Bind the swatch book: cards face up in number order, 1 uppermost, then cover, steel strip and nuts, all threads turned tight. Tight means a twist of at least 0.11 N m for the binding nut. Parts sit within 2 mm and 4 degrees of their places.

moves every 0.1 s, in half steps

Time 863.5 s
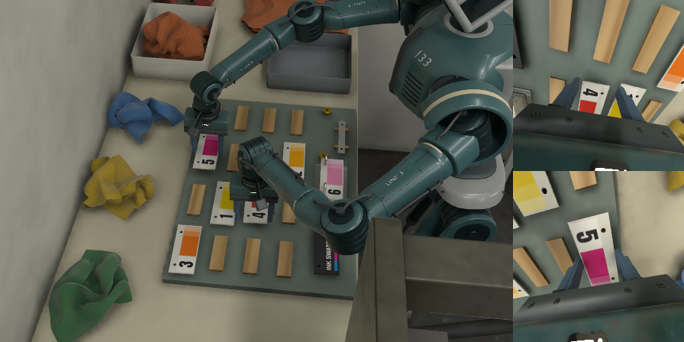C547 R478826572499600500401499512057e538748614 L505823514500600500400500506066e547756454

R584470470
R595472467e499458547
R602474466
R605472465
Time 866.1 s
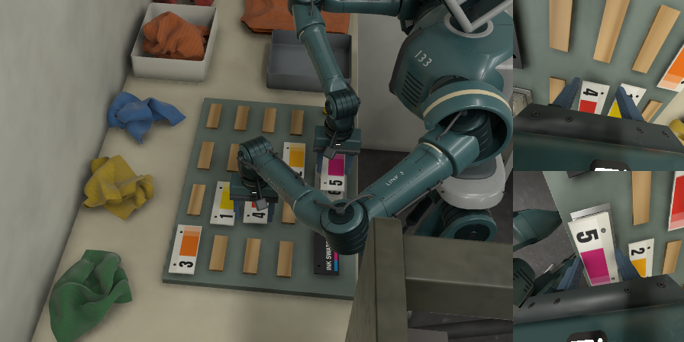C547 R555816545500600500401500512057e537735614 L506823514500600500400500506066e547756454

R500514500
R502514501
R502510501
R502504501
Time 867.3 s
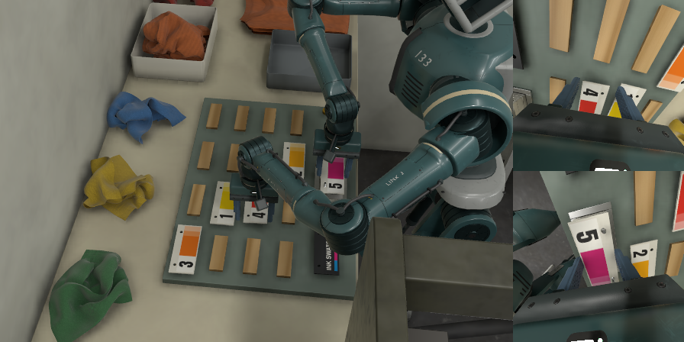C547 R555818545500600500401500512057e537736613 L506823514500600500400500506066e547756454

R498504499
R500504500
R502504501
hold
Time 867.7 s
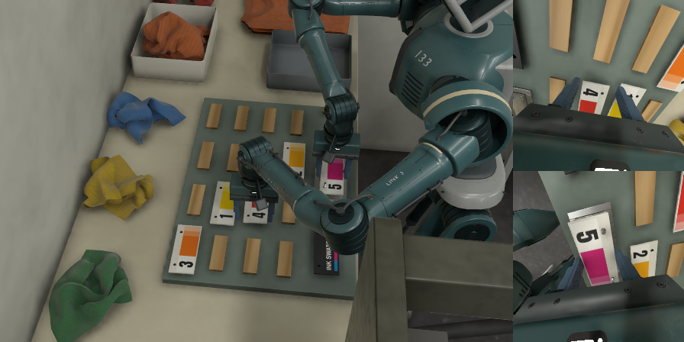C547 R555819545500600500401500512057e537737613 L506823514500600500400500506066e547756454

hold
hold
R500512500
R500524500
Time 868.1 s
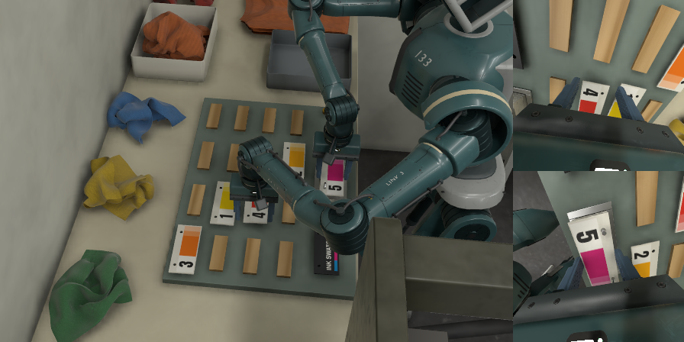C547 R555821545500600500401500512057e537738613 L506823514500600500400500506066e547756454

R500522500
R500510500500500500510
R500502500500500500509
hold
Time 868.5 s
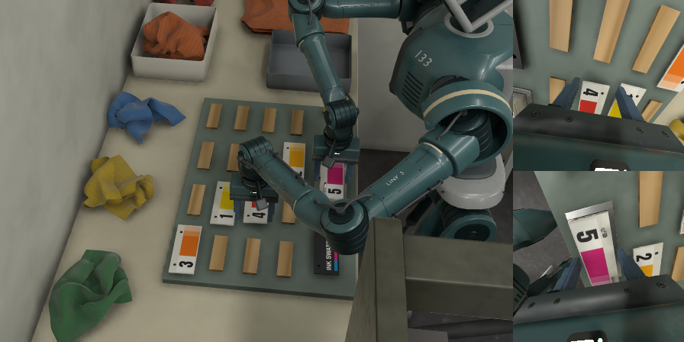C547 R555823545500600500401500512066e537739613 L506823514500600500400500506066e547756454

hold
R500496500 L501500503
R500480500 L502500519
R497462505 L504500538
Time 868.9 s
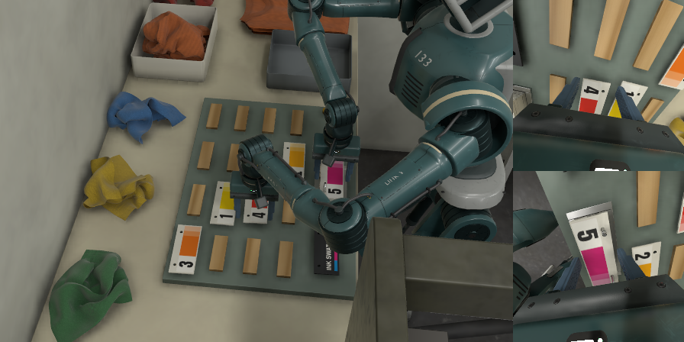C547 R555820545500600500401500512066e537738613 L506823517500600501400500506066e547757455

R485452530 L506500563
R471454559 L508500578499500502500
R459476582500498500500 L507500571e473502549
R455498591 L505500547
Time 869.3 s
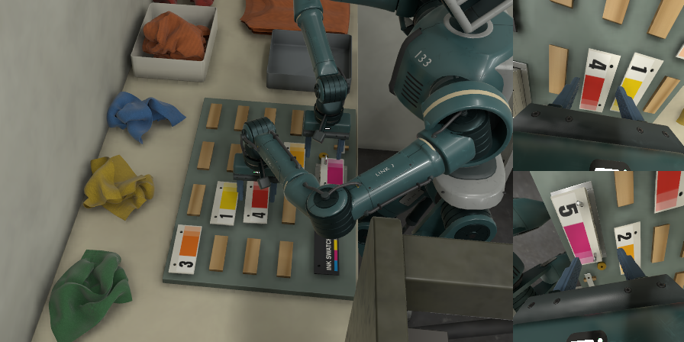C547 R548813558500600500401500511066e538732626 L507823531500600500400500506066e542758465

R454518593 L502498523
R453528590500500500500
R456536590e532506579
R458538584500498500500e531508567
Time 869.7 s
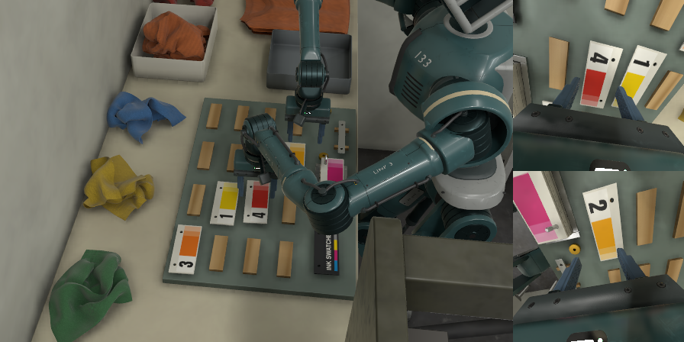C547 R538820578500600500401500511066e545733645 L507823533500600500400500506066e540758467

R468532564e524506546
R480522541
R488510519
R495502506
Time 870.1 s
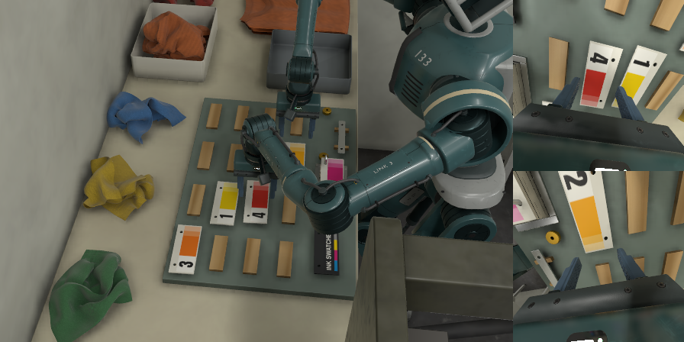C547 R533824586500600500400500510066e548734652 L507823533500600500400500506066e541758467

hold
hold
L500516500
L502530501
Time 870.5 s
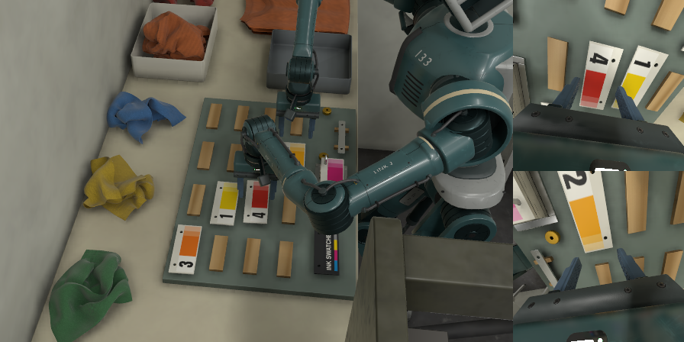C547 R533824586500600500401499510066e548734652 L507825533500600500400500506066e541758467

L502534501
L500528500
L500520500
L501510498
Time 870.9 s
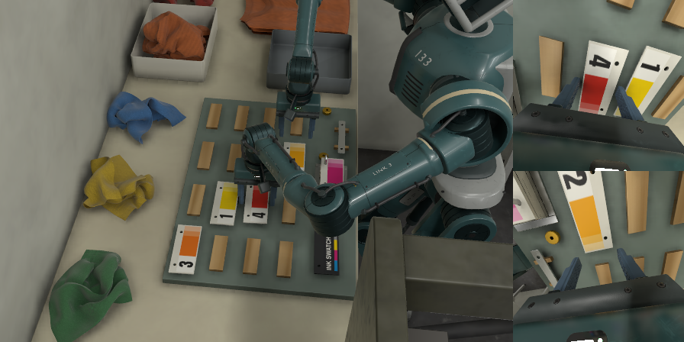C547 R533824586500600500401499510066e548734652 L508831533500600500400500506066e541761468

hold
hold
L500500500500498500486
hold
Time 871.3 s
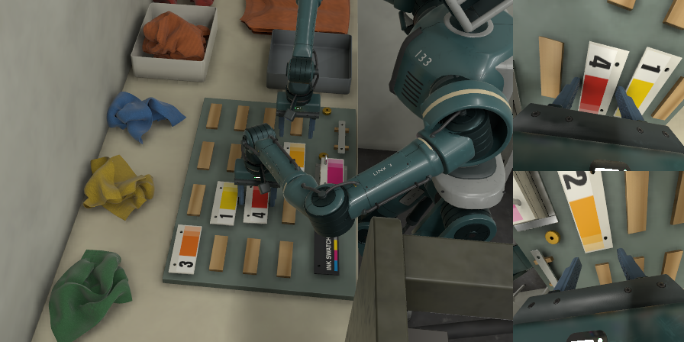C547 R533824586500600500401499510066e548734652 L508831533500600500400500505062e541761468

hold
hold
L500496500
L504480502
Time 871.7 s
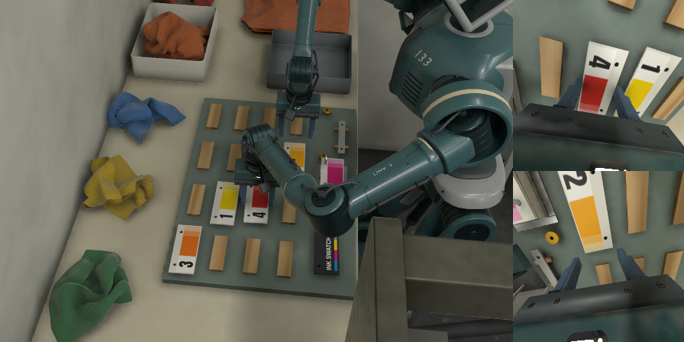C547 R533824586500600500401499510066e548734652 L508830533500600500400500505057e541761468

L512460504
L539446511500502500500
L569440519500504500500
L587440523500506500500
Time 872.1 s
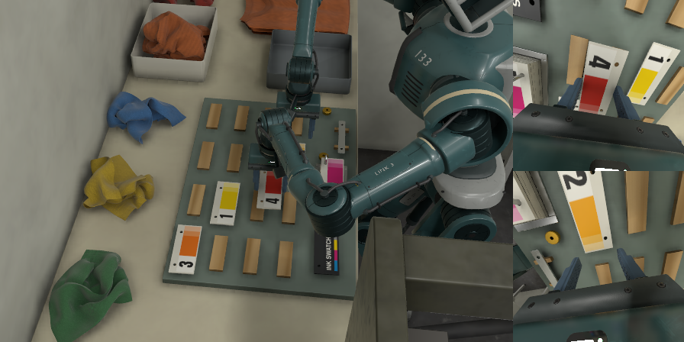C547 R533824586500600500401499510066e548734652 L518818536499600500400499507057e541758465

L595448525
L600466527499502497500
L604482529
L606494530e488514528
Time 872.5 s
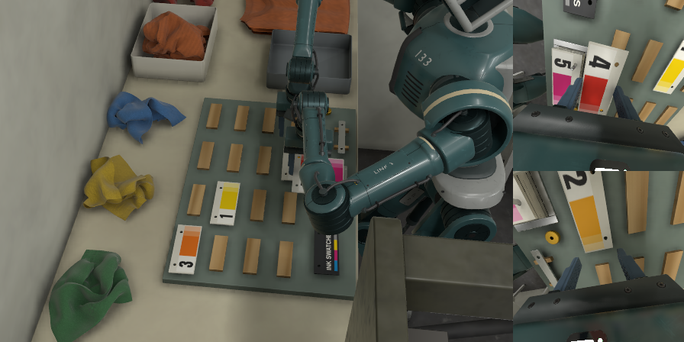C547 R533824586500600500401500510066e548734652 L540812542500600500400500509057e541758467

L600502527e488516534
L579506521
L553506515
L528508507
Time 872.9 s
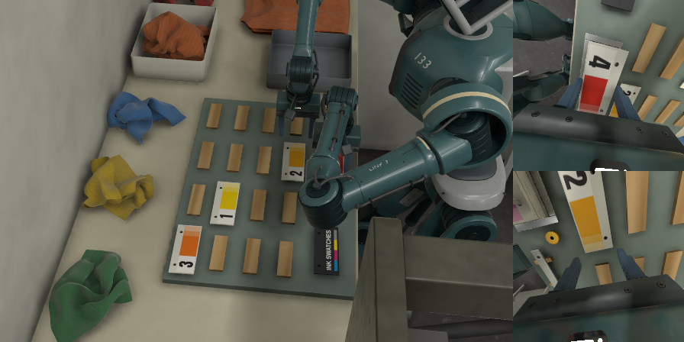C547 R533823586499600500401499510066e549735652 L555813546500600500400500509057e539761473

L508508502
hold
hold
hold
L500502500
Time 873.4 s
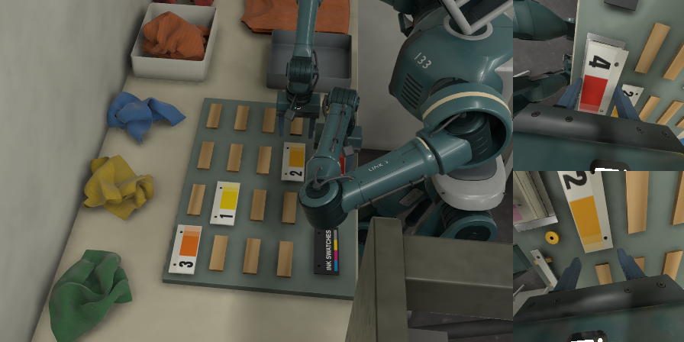C547 R533824586500600500401499510066e549735652 L555814546500600500400500509057e539762473

L500504500
L500508500
L500512500
L500514500
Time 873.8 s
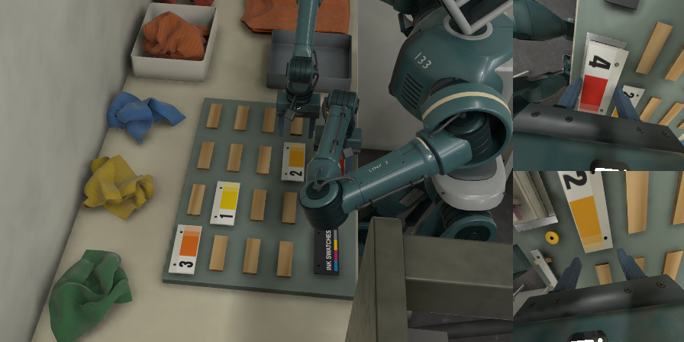C547 R533824586500600500401499510066e549735652 L555816546500600500400500509057e539763473

L500514500
L500512500
L498510499
hold
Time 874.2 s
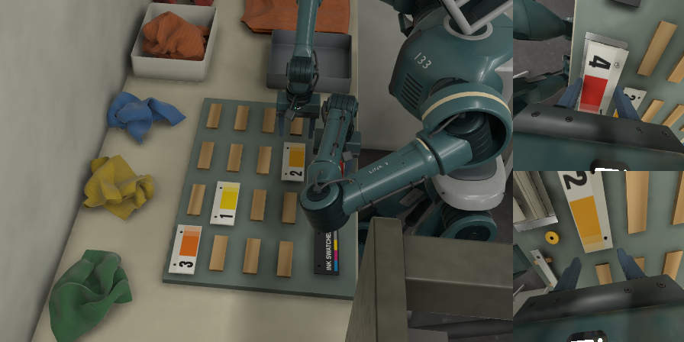C547 R533824586500600500401499510066e549735652 L555818546500600500400500509057e540764473

L500502500
L503502499
hold
L499502502
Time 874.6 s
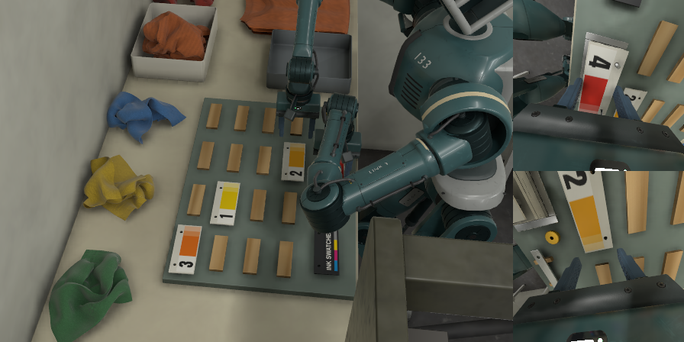C547 R533824586500600500401499510066e548735652 L555818546500600500400500509057e540764473

hold
L499502497
hold
L504502502
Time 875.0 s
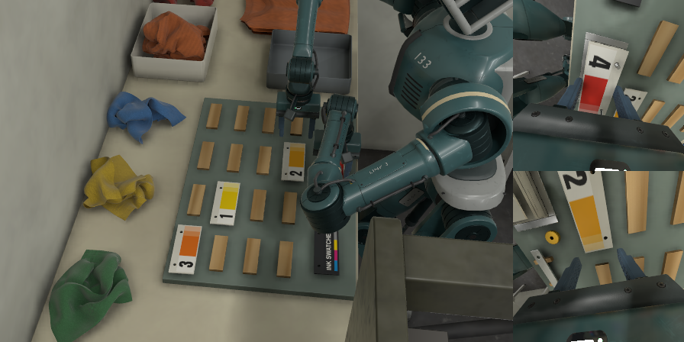C547 R533824586500600500401499510066e549735652 L555819546500600500400500509057e540764473

hold
L500504500
hold
hold
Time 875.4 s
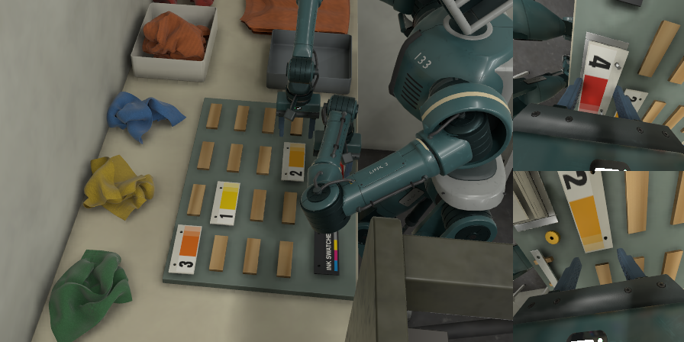C547 R533824586500600500401499510066e549735652 L555819546500600500400500509057e540765473

hold
L500508500
L500516500
L500514500
L500506500502500501510
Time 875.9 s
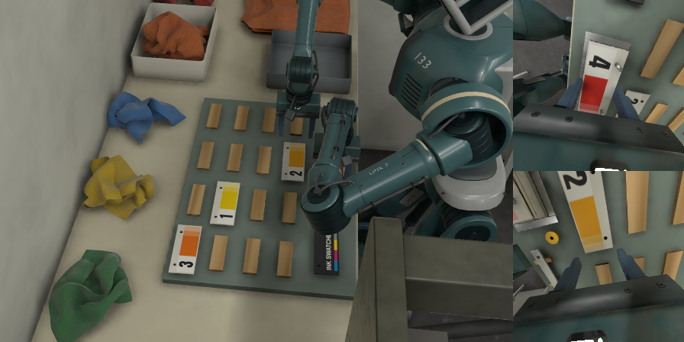C547 R533824586500600500401499510066e549735652 L555822546500600500400500509057e541766473

L500502500502500501509
hold
hold
R499500497 L498498499
R500500491 L498482499
